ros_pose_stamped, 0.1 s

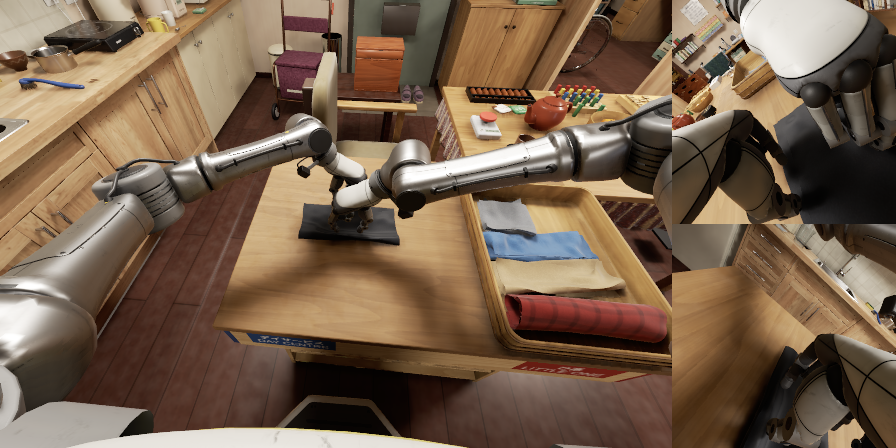R 559 2 34, 5 2 -100, 0 100 2, 25, tips 14 22 134, 17 80 135, 7 47 80, -11 44 71. L 665 3 23, 0 -1 -100, -1 100 -1, 25, tips 14 -22 134, 16 -79 136, 7 -47 80, -11 -43 71. Base. Camera 134 5 575, 63 4 -78, 7 -100 0
right_pose: {position: {x: 0.5591, y: 0.0024, z: 0.0344}, orientation: {x: -0.002, y: 1.000, z: 0.008, w: 0.026}}
right_gripper: {position: 0.0251}
right_thumb: {thumb_x: 0.0139, thumb_y: 0.0219, thumb_z: 0.1341}
right_index: {index_x: 0.0165, index_y: 0.0798, index_z: 0.1352}
right_middle: {middle_x: 0.0071, middle_y: 0.0467, middle_z: 0.0802}
right_ring: {ring_x: -0.0107, ring_y: 0.0436, ring_z: 0.0715}
left_pose: {position: {x: 0.6645, y: 0.0033, z: 0.0226}, orientation: {x: -0.003, y: 1.000, z: -0.006, w: 0.000}}
left_gripper: {position: 0.0249}
left_thumb: {thumb_x: 0.0139, thumb_y: -0.0222, thumb_z: 0.1345}
left_index: {index_x: 0.0163, index_y: -0.0792, index_z: 0.1359}
left_middle: {middle_x: 0.0071, middle_y: -0.0473, middle_z: 0.0805}
left_ring: {ring_x: -0.0108, ring_y: -0.0433, ring_z: 0.0714}
base: {forward: 0.0000, left: 0.0000, turn_left: 0.000}

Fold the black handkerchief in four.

right_pose: {position: {x: 0.5588, y: 0.0021, z: 0.0326}, orientation: {x: -0.002, y: 1.000, z: 0.008, w: 0.026}}
right_thumb: {thumb_x: 0.0142, thumb_y: 0.0225, thumb_z: 0.1341}
right_index: {index_x: 0.0166, index_y: 0.0799, index_z: 0.1352}
right_middle: {middle_x: 0.0071, middle_y: 0.0470, middle_z: 0.0796}
right_ring: {ring_x: -0.0107, ring_y: 0.0436, ring_z: 0.0716}
left_pose: {position: {x: 0.6634, y: 0.0032, z: 0.0202}, orientation: {x: -0.002, y: 1.000, z: -0.006, w: 0.000}}
left_gripper: {position: 0.0250}
left_thumb: {thumb_x: 0.0141, thumb_y: -0.0225, thumb_z: 0.1345}
left_index: {index_x: 0.0162, index_y: -0.0789, index_z: 0.1359}
left_middle: {middle_x: 0.0071, middle_y: -0.0473, middle_z: 0.0806}
left_ring: {ring_x: -0.0109, ring_y: -0.0439, ring_z: 0.0711}
base: {forward: 0.0000, left: 0.0001, turn_left: 0.000}
